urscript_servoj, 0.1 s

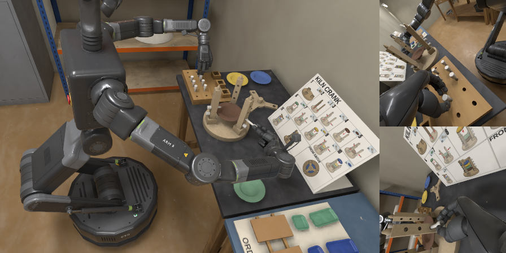R joints 64 46 -51 45 136 -78 22, 590 -297 914, -25 97 -2, 84 21 -50, 8, tips 15 35 124, 23 58 125, 6 59 125, -10 43 56, -22 41 51. L joints 81 33 -67 60 108 -90 -80, 558 187 873, 0 0 -100, 26 97 0, 21, tips 15 -29 125, 23 -65 125, 6 -64 126, -10 -40 66, -22 -39 59. Torso joints 233. Base. Camera -35 -819 1669, 35 59 -73, 91 -40 11
servoj([1.1140, 0.8065, -0.8875, 0.7795, 2.3821, -1.3628, 0.3917]) # right
rq_move(234) # right
set_thumb([0.015, 0.035, 0.124]) # right
set_index([0.023, 0.058, 0.125]) # right
set_middle([0.006, 0.059, 0.125]) # right
set_ring([-0.010, 0.043, 0.056]) # right
set_little([-0.022, 0.041, 0.051]) # right
servoj([1.4060, 0.5824, -1.1724, 1.0544, 1.8925, -1.5658, -1.3910]) # left
rq_move(200) # left
set_thumb([0.015, -0.029, 0.125]) # left
set_index([0.023, -0.065, 0.125]) # left
set_middle([0.006, -0.064, 0.126]) # left
set_ring([-0.010, -0.040, 0.066]) # left
set_little([-0.022, -0.039, 0.059]) # left
set_torso([0.233])
set_base([0.000, 0.000, 0.0000])

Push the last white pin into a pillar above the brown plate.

servoj([1.0940, 0.8222, -0.8856, 0.8458, 2.3783, -1.3251, 0.4194]) # right
rq_move(255) # right
set_thumb([0.015, 0.043, 0.122]) # right
set_index([0.023, 0.054, 0.124]) # right
set_middle([0.006, 0.054, 0.123]) # right
set_ring([-0.010, 0.043, 0.055]) # right
set_little([-0.021, 0.041, 0.052]) # right
rq_move(199) # left
set_index([0.023, -0.064, 0.125]) # left
set_ring([-0.010, -0.040, 0.065]) # left
set_little([-0.021, -0.039, 0.060]) # left
set_base([0.000, 0.000, 0.0003])
